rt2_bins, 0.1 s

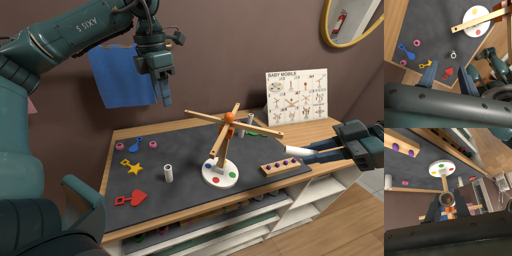R 479 -94 1052, -11 76 -64, -99 -13 2, 26. L 403 292 1158, 7 -4 -100, -50 -87 0, 44. Base. Head 28 36. Camera 107 41 1327, 72 38 -58, 47 -88 0

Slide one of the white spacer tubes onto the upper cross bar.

0 127 128 129 131 128 123 255 128 128 128 128 128 128 153 128 128 128 128 128
